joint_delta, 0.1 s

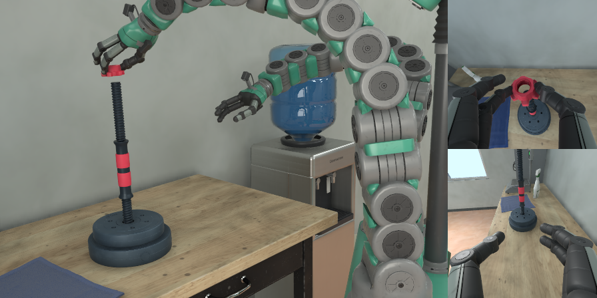R joints 11 -2 29 28 6 17 10, 521 -145 301, 45 80 -41, 87 -49 0, 58, tips 0 -38 145, 12 37 147, -12 37 147. L joints 13 2 -5 16 31 20 51, 697 177 479, 78 -19 -59, -37 -91 -19, 39, tips 0 28 147, 12 -35 147, -12 -21 151. Camera 53 1230 553, 32 -92 -23, -95 -32 -4

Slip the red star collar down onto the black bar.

R500500500500500500500501t500500500i500500500m500500500 L497499501504500496494485t500489498i500500501m500515495
